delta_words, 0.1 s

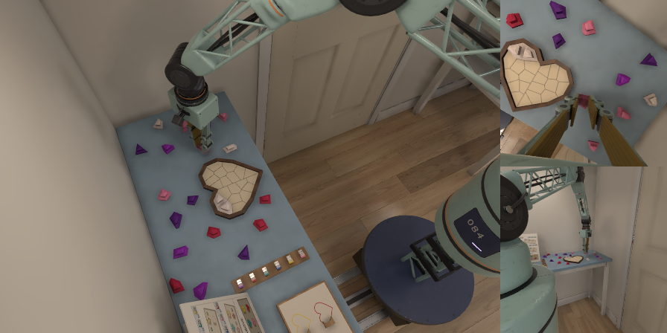R -156 913 618, -1 100 1, -77 -2 64, 25. Base. Camera 986, 1 87 50, 100 -1 0

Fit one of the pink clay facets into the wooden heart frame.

R right 21 up 6 near 41 tipnear 1 ccw 2 tipright 1 close 4 B500500500
